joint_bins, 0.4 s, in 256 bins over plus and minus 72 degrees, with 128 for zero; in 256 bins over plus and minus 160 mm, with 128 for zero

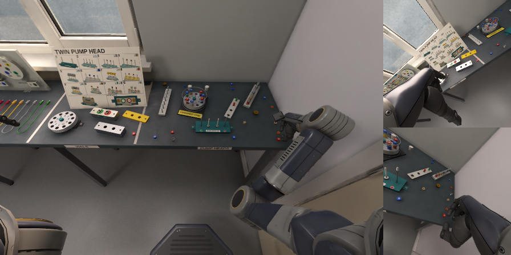R joints -12 29 44 112 -8 -97 -23, 465 -348 133, 0 0 -100, 96 -27 0, 6, tips 17 31 106, 18 62 108, 7 43 74, -9 41 67, -21 39 59. L joints -83 -67 144 108 80 -109 -6, 317 470 311, 0 0 -100, -100 0 0, 72, tips 15 12 123, 15 -106 124, 6 -44 75, -10 -40 66, -21 -39 60. Torso joints 581. Base. Head 0 52. Camera 108 1 635, 62 0 -79, 0 -100 0

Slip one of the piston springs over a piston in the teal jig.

128 128 128 128 128 128 128 18 128 128 128 128 128 128 128 128 128 128 128 128 128 128 128 128 128 128 128 128 128 128 226 128 128 128 134 127 128 127 97 166 128 128 128 128 128 128 128 128 128 128 128 128
